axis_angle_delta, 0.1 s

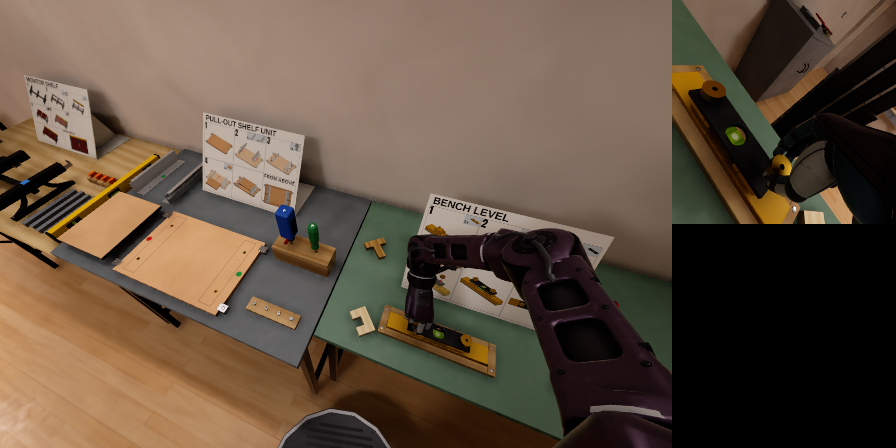R 406 -165 904, 0 0 -100, -100 -6 0, 19, tips 12 24 104, 20 54 105, 4 56 105, -8 35 47, -18 35 43. Base. Camera 128 8 1586, 64 8 -77, 13 -99 0

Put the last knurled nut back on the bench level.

position: 0.1 0.1 -0.2; rotation: -0.01 0.00 1.00 29.0; gripper: 0.4; thumb: 0.2 2.1 -0.7; index: -0.1 -1.0 -0.3; middle: 0.0 -1.1 -0.4; ring: 0.0 0.0 0.0; little: 0.0 0.0 0.0
base: 0.0 0.0 0.0
